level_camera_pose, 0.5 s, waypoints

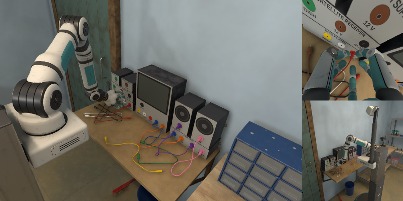R -154 751 1122, 58 54 61, 57 26 -78, 36, tips 0 -26 146, 25 -8 147, 15 21 146, -15 21 147, -25 -8 147. Base. Camera 853, 4 55 83, 100 -7 0
R461688531558554561557526422036t500500500i500500500m500500500r500500500l500500500 B500500500

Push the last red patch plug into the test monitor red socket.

R461688530559555559554526420026t500506500i493502500m496495500r504494500l507502500
